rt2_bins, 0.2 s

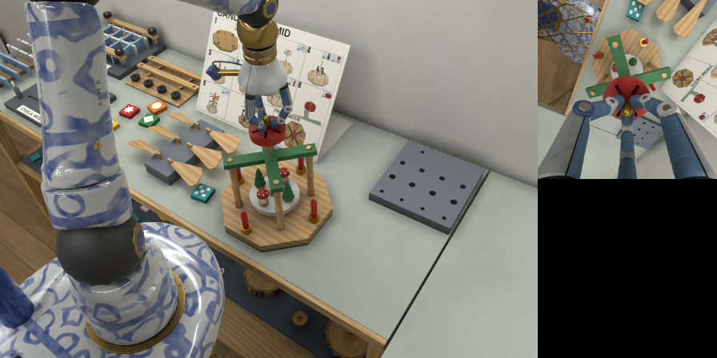R 477 46 262, 0 1 -100, 100 0 0, 10, tips 0 -13 146, 11 6 146, -12 7 146. Base. Camera -89 -444 879, 52 46 -72, 60 -80 -8

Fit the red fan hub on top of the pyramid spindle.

0 128 128 126 128 128 128 255 128 128 128 128 128 128 128 128 128 128 128 128
